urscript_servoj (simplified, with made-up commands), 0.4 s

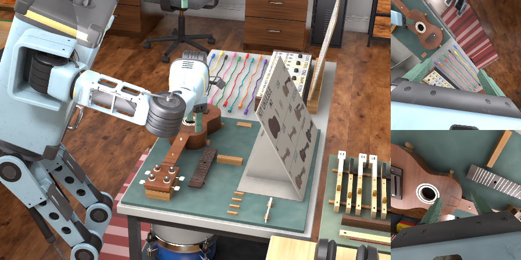R joints 98 18 -84 103 -104 95 61, 435 -24 904, 1 0 -100, 37 -93 0, 69. L joints 151 59 -90 114 123 -110 87, 366 282 1210, 0 0 -100, -42 91 0, 110. Torso joints 438. Base. Camera 494 -1782 1878, -3 87 -49, 100 4 1
right: servoj([1.7126, 0.3123, -1.4574, 1.7928, -1.8110, 1.6523, 1.0718])
right: rq_move(95)
left: servoj([2.6349, 1.0212, -1.5663, 1.9978, 2.1462, -1.9239, 1.5211])
left: rq_move(0)
set_torso([0.438])
set_base([0.000, 0.000, 0.0000])

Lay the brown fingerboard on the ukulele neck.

right: servoj([1.7293, 0.5864, -1.4706, 1.8956, -1.7749, 1.6009, 0.3760])
left: servoj([2.6346, 1.0202, -1.5665, 1.9975, 2.1460, -1.9241, 1.5215])
